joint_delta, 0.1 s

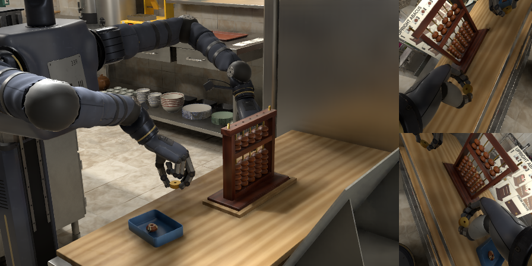R joints 93 23 -112 126 40 -71 95, 419 9 65, 0 1 -100, 92 38 1, 21, tips 15 29 124, 23 65 125, 6 65 125, -10 40 59, -21 40 54. L joints 101 75 -119 108 101 -37 -23, 488 309 66, 0 0 -100, -68 74 0, 20, tips 15 -29 124, 24 -64 125, 6 -64 125, -10 -40 60, -21 -40 54. Torso joints 650. Base. Camera 1025 -986 614, -44 83 -34, 89 46 -3

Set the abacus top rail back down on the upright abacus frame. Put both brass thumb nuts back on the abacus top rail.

R505501505502510498496485t501509498i500496499m500494498r500501497l500501498 L504501504500504490500486t500487496i499507498m500507498r500499497l500500498 B500500500
